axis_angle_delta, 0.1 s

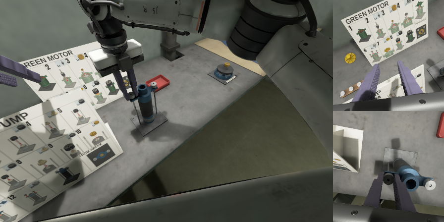R 478 66 216, 1 0 -100, 50 -86 0, 24. L 455 314 332, 56 9 -82, 15 -99 0, 43. Base. Camera 144 -12 528, 60 -10 -79, -16 -99 0

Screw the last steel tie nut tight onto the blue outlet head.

right position: 0.0 0.0 0.0; rotation: 0.00 0.00 -1.00 27.5; gripper: 0.0
left position: 0.0 0.0 0.0
base: 0.0 0.0 0.0
